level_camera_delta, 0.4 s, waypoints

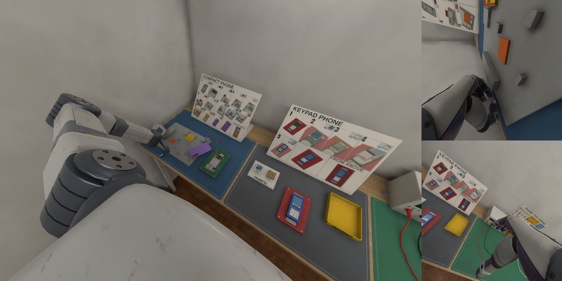R 554 273 -64, 0 100 0, 62 0 78, 96, tips 15 -12 123, 21 106 124, 4 106 125, -13 107 122, -28 104 102. L -359 676 618, -66 66 35, -47 0 -88, 5, tips 18 -32 106, 18 -62 108, 6 -44 74, -10 -40 66, -22 -39 60. Head 39 50. Camera 1539, 0 77 64, 100 0 0

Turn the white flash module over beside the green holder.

L492511507500500499501t500500500i500500500m500500500r500500499l500500500
